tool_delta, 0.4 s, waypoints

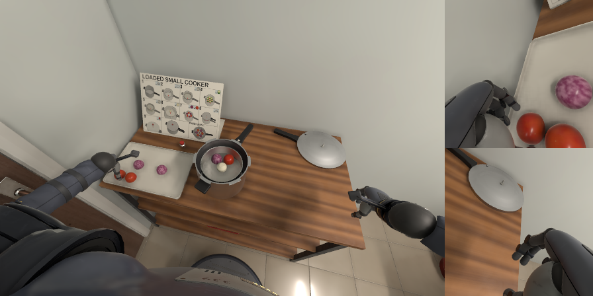R 451 595 203, 0 100 -1, 51 1 86, 42, tips 14 18 124, 24 75 126, 7 76 125, -10 40 66, -21 39 59. L -470 694 394, -14 99 -10, 55 0 -84, 38, tips 15 -10 124, 15 -83 126, 6 -43 74, -10 -40 66, -21 -39 60. Base. Camera 727, 0 80 61, 100 0 0

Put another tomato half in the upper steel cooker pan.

R500500500500500500499t500500500i500500500m500499500r500500500l500500500 L503500514500500500501t500500500i500500500m500500500r500500500l500500500 B500500500
